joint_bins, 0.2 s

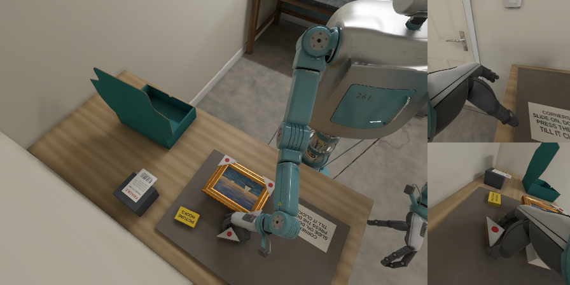R joints 51 4 -1 39 -39 -91 131, 572 -413 32, 32 -22 -92, -57 -82 0, 51, tips 15 12 124, 21 79 125, 4 76 125. L joints 30 18 -37 99 21 -54 64, 544 29 128, 16 -65 -74, -99 -16 -7, 96, tips 15 13 123, 21 -104 125, 4 -106 125. Torso joints 398. Base. Camera 747 -445 922, -52 -9 -85, -16 99 -1

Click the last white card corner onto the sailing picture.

128 128 128 129 128 128 128 94 128 128 128 128 128 128 128 128 128 128 128 128 128 128 128 128 255 128 128 128 128 128 128 128 128 128 128 128 128 128
